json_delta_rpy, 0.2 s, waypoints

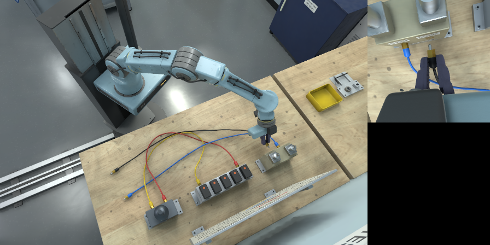R 796 80 92, 49 -28 -83, -50 -87 0, 12. Camera 688 -394 975, -24 35 -91, 82 58 1

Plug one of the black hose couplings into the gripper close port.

{"arm": {"position": {"x": 0.9, "y": -0.1, "z": -13.1}, "rotation": {"roll": -0.6, "pitch": -0.4, "yaw": 0.0}, "grip": 0.00}}
